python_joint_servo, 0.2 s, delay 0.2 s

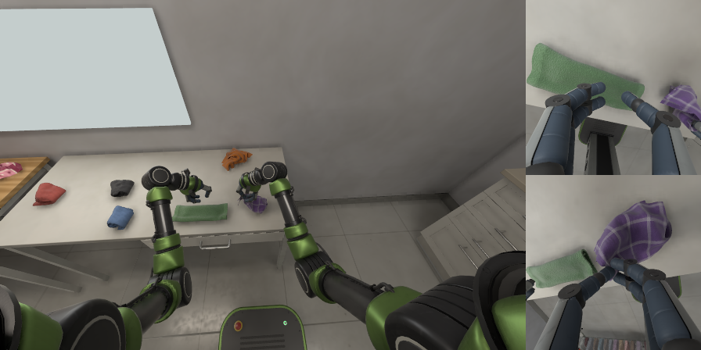R joints -19 20 96 42 -82 131, 579 49 918, 7 22 -97, -26 -94 -22, 0, tips 0 -6 145, 12 5 147, -12 6 146. L joints 15 16 104 50 -102 108, 588 246 923, 20 -10 -97, 27 -95 15, 22, tips 0 20 146, 12 -19 146, -12 -18 146. Torso joints 597. Base. Head -3 49. Camera 112 -3 1600, 66 -3 -75, -5 -100 0
right.servo_j([-0.323, 0.354, 1.684, 0.729, -1.438, 2.292])
right.gripper.move(0.000)
right.move_thumb(0.000, -0.006, 0.145)
right.move_index(0.012, 0.005, 0.147)
right.move_middle(-0.012, 0.006, 0.146)
left.servo_j([0.254, 0.285, 1.819, 0.870, -1.777, 1.881])
left.gripper.move(0.022)
left.move_thumb(0.000, 0.020, 0.146)
left.move_index(0.012, -0.019, 0.146)
left.move_middle(-0.012, -0.018, 0.146)
torso.move(0.597)
base.move(0.000, 0.000, 0.000)
head.move(-0.049, 0.849)

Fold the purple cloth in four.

right.servo_j([-0.210, 0.283, 1.771, 0.878, -1.450, 2.225])
right.move_thumb(0.000, 0.006, 0.139)
right.move_index(0.012, -0.006, 0.142)
right.move_middle(-0.012, -0.003, 0.142)
left.move_thumb(0.000, 0.020, 0.145)
left.move_index(0.012, -0.020, 0.146)
head.move(-0.051, 0.851)
